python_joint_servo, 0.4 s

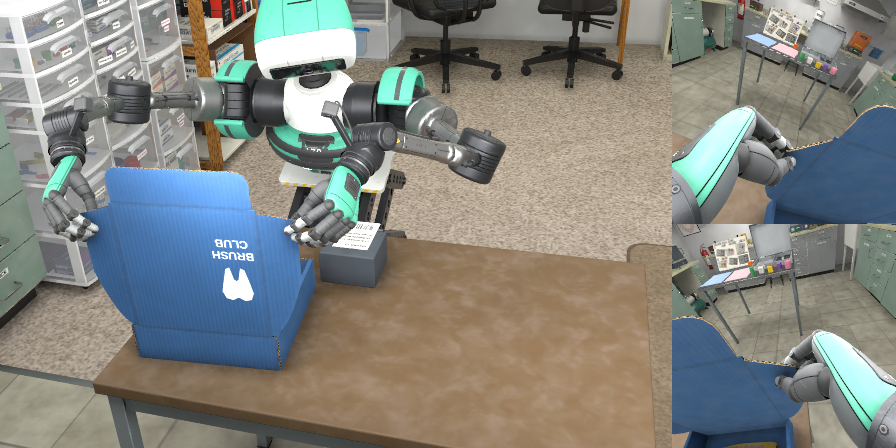R joints 130 35 -96 51 113 -47 46, 814 -179 284, 20 71 -67, 96 -28 -1, 0, tips 14 44 123, 18 55 125, 5 58 125, -13 62 121, -28 53 109. L joints 108 45 -60 82 64 -55 86, 777 169 290, 41 -71 -56, -87 -50 0, 0, tips 15 -36 123, 21 -47 125, 4 -48 124, -12 -45 121, -28 -49 109. Torso joints 79. Base. Camera 1814 587 926, -83 -27 -49, -29 96 -5
right.servo_j([2.275, 0.606, -1.676, 0.895, 1.969, -0.829, 0.803])
right.gripper.move(0.000)
right.move_thumb(0.014, 0.044, 0.123)
right.move_index(0.018, 0.055, 0.125)
right.move_middle(0.005, 0.058, 0.125)
right.move_ring(-0.013, 0.062, 0.121)
right.move_little(-0.028, 0.053, 0.109)
left.servo_j([1.884, 0.778, -1.054, 1.424, 1.122, -0.965, 1.502])
left.gripper.move(0.000)
left.move_thumb(0.015, -0.036, 0.123)
left.move_index(0.021, -0.047, 0.125)
left.move_middle(0.004, -0.048, 0.124)
left.move_ring(-0.012, -0.045, 0.121)
left.move_little(-0.028, -0.049, 0.109)
torso.move(0.079)
base.move(0.000, 0.000, 0.000)

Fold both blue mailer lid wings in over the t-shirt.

right.servo_j([2.326, 0.646, -1.758, 1.010, 1.881, -0.772, 0.989])
right.move_thumb(0.020, 0.076, 0.105)
right.move_index(0.020, 0.034, 0.116)
right.move_middle(0.005, 0.047, 0.120)
right.move_ring(-0.013, 0.059, 0.120)
right.move_little(-0.028, 0.054, 0.109)
left.servo_j([1.891, 0.784, -1.069, 1.448, 1.079, -0.979, 1.567])
left.move_thumb(0.018, -0.066, 0.109)
left.move_index(0.018, -0.023, 0.111)
left.move_middle(0.005, -0.041, 0.120)
left.move_ring(-0.011, -0.042, 0.119)
left.move_little(-0.027, -0.049, 0.109)
